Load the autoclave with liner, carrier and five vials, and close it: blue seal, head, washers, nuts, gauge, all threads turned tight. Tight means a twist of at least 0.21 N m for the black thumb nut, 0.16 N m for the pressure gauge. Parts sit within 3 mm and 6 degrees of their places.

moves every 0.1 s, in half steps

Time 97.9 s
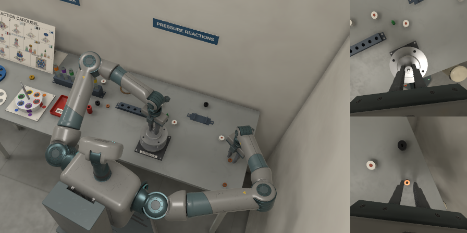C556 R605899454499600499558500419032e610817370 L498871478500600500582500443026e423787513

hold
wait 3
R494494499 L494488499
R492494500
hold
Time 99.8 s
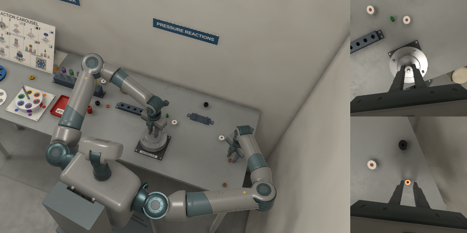C556 R604899454499600499558500419032e610817371 L497881478499600500583500444026e424792515

L498504498e502508502
Le502500500
hold
hold
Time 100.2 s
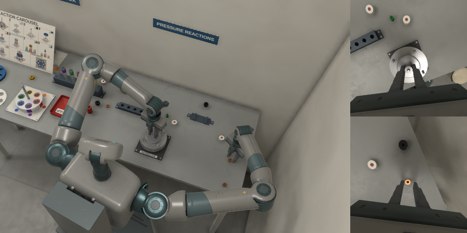C556 R604899454499600499558500419032e610817371 L497882478500600500583500444026e424793515

hold
R496512501 L498500498500500500513
R495526503 L498496498
R495534503 L496476499
R497532503 L494450501
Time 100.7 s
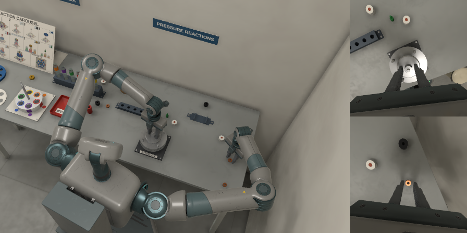C556 R604903455499600499558500419032e610818372 L497881478500600500583500444039e424792515

R498520500 L491422504
R498510500502500500480 L484408512502500500494
R498504498 L469416527500502500500e450462495
L451434546500504500500
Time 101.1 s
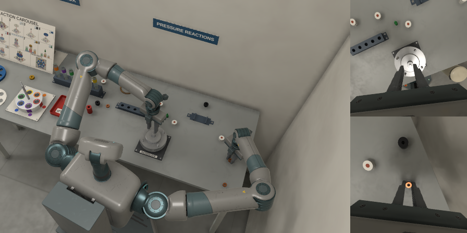C556 R604905455499600500558500419021e610819372 L495867480500600500582500443033e419786513

L429460569500506500500
R496496499 L415478586500506500500
R492476500 L405488597500508500500
R482452504e496476509 L401492600500508500500e382528514
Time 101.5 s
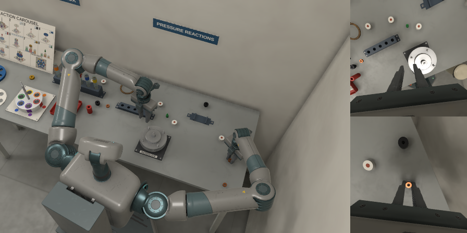C556 R604905455499600500558500419021e610819372 L483862493501600500580500441033e401787516

R459426511 L397494599500508502500e385528507
R433416521 L397494599502508502500e390528502
R406424529 L397494599500508502500e393532499
R385440538498500500500 L399494600500508500500e398530494
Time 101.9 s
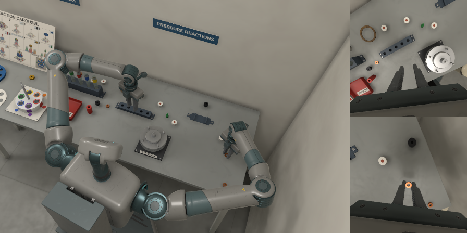C556 R595893458499600500558501419021e609813375 L466861510500600500577500437033e381791517

R374456542 L399496600500508500500
R366466544 L399496600502508502500
R364472544 L399494600502508502500
R364476542e467470593 L399494598502508502500
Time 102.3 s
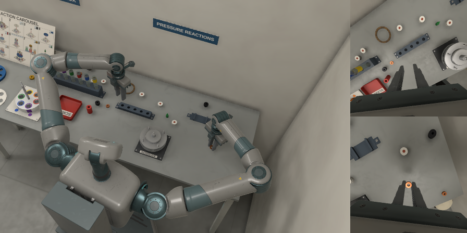C556 R573887466500600499558499419021e605807388 L450861527500600500574500433033e365797515

R364478542e462468596 L401494598502508500500
R364478544e455466600 L401494598502508500500
R364478542e449470603 L401494600500508502500
R364480544e443472605 L401494600500508502500
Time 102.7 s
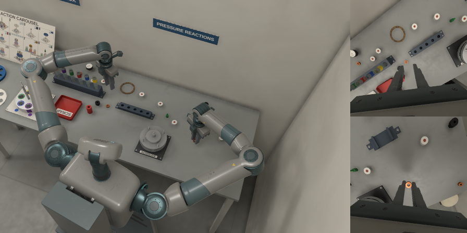C556 R550883473500600499558499418021e598801404 L433860544501600500571499429033e354802512

R366480544e437474604 L401494600500508502500
R368480541e430476601 L401494598502508500500
R372480541e427478596 L401494598502508502500
R380480539e427482588 L403494597502508502500
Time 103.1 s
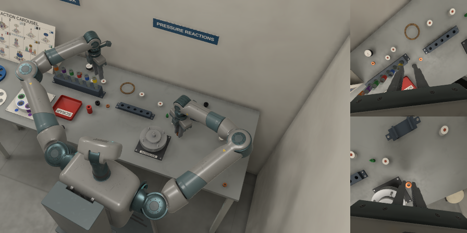C556 R528880481500600499558499419021e587796421 L416860561501600499567499426033e348805510

R399482533e436486573 L405500597502508502500
R423488523e449488554 L407512596502506502500
R454492512e469496534 L415536588502506502500
L424562580502506502500
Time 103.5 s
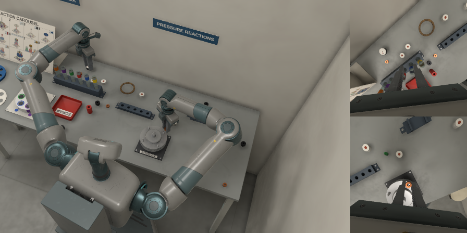C556 R514878486500600499558499419021e577794432 L402861575501600499565499424033e348807511

L432586570502506502500
L437598565502506502500
L440606562e520546516
L444608560504504499500e525546521
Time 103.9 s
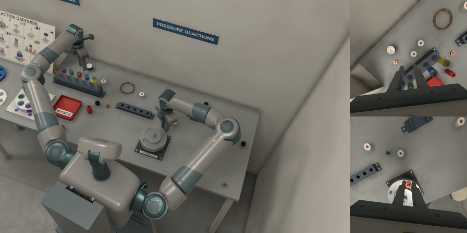C556 R513878486499600499558500419021e577794432 L388877589500600499562499421033e350814513

L447604557504504499500
L450596554504504501500
L459582546502504502500
L469564536502504502500
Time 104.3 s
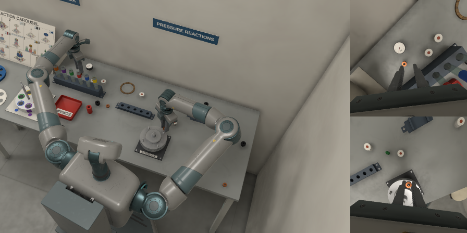C556 R513878486499600499558500419021e577794432 L379894598500600499560499420033e355822517

L482538520
hold
hold
hold
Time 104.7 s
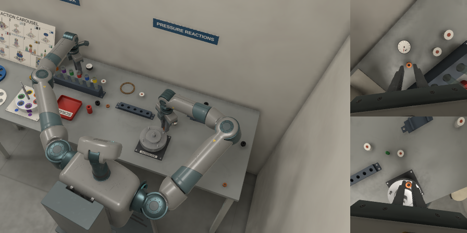C556 R513878486499600499558500419021e577794432 L377899601500600500559500419033e357825518

hold
hold
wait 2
R503498497 L505496495
R503500497
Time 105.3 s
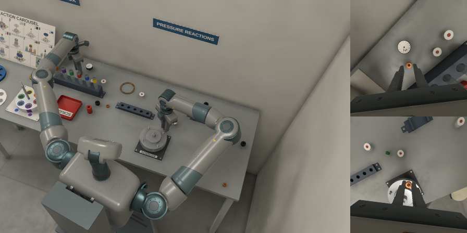C556 R513878486499600499558500419021e577794432 L377899601500600500559500419033e357825518

L505496495
hold
hold
hold
R494498491 L502496498
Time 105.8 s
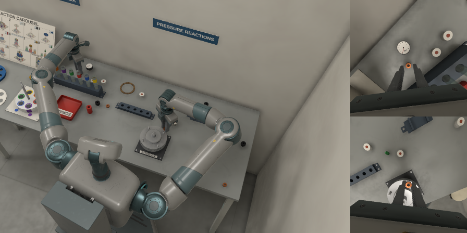C556 R513878486499600499558500419021e577794432 L377899601500600500559500419033e357825518

R489500488
R487502487
R489504488
R494508491
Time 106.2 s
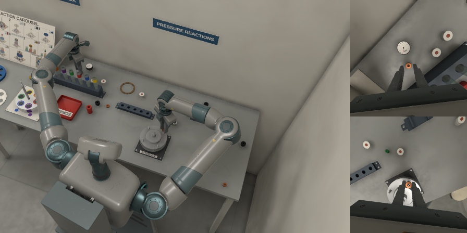C556 R511879485500600499558500419021e577794432 L377899601500600500559500419033e357825518

R499510494
R501514496
R502516498
R500524498
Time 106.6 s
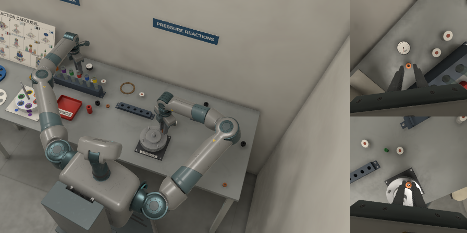C556 R511881484499600499558500419021e577795433 L377899601500600500559500419033e357825518

R500528498
R500526498
R502520498
hold
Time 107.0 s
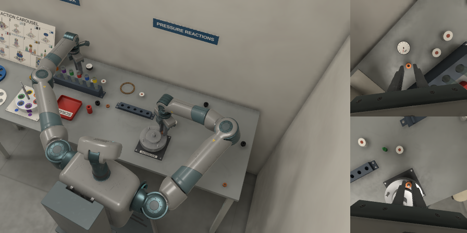C556 R511885484499600499558500419021e577798434 L377899601500600500559500419033e357825518

hold
hold
R501500496500500500510 L502510498
R501496496500500500508 L502524498
